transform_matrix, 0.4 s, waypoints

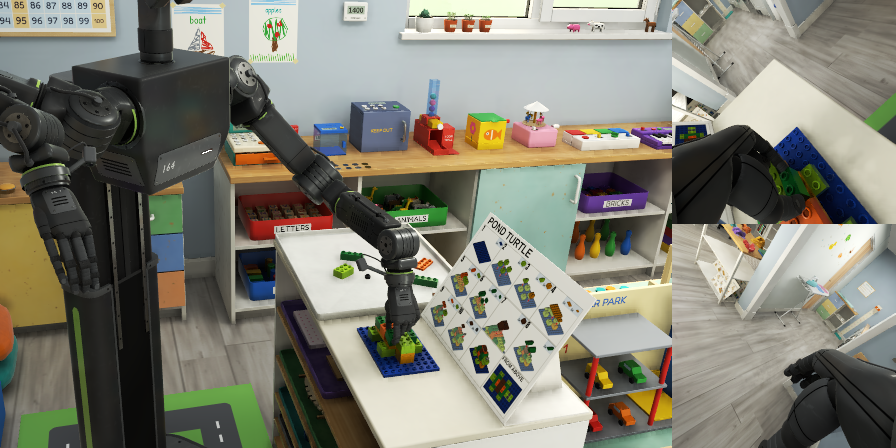R 277 -442 421, -1 0 -100, 92 -39 -1, 81, tips 13 -10 103, 18 89 104, 3 90 105, -11 90 102, -24 88 86. L 507 192 60, -21 22 -95, -66 69 30, 16, tips 13 -20 104, 12 -59 105, 5 -37 53, -8 -36 47, -18 -35 43. Base. Camera 1013 -1094 910, -42 82 -40, 88 47 5
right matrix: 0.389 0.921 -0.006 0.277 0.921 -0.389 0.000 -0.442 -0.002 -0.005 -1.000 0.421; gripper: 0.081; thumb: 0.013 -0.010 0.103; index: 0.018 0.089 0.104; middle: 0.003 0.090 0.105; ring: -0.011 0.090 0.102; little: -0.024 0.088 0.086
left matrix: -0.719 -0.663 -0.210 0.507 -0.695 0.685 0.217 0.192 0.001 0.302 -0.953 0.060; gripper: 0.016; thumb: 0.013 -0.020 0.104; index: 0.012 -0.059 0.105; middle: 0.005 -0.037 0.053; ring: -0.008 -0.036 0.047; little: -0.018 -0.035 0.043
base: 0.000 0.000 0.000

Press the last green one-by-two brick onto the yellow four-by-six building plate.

right matrix: 0.389 0.921 -0.006 0.277 0.921 -0.389 0.000 -0.442 -0.003 -0.005 -1.000 0.421
left matrix: -0.719 -0.663 -0.210 0.507 -0.695 0.685 0.217 0.192 0.001 0.302 -0.953 0.057; gripper: 0.001; thumb: 0.013 -0.026 0.103; index: 0.013 -0.053 0.104; ring: -0.008 -0.035 0.048; little: -0.018 -0.036 0.043
